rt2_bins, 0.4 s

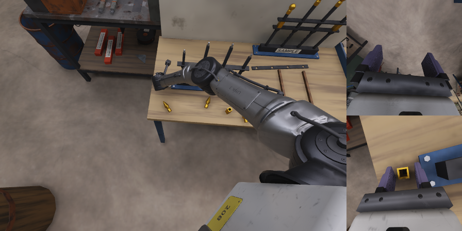R 628 -398 25, 36 -51 -78, -82 -57 0, 46. L 304 461 273, 0 0 -100, 0 -100 0, 94. Base. Head -45 69. Camera 200 -40 851, 26 -26 -93, -71 -71 0

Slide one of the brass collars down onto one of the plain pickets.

0 128 127 146 128 128 128 130 128 128 128 128 128 128 0 128 128 128 128 128
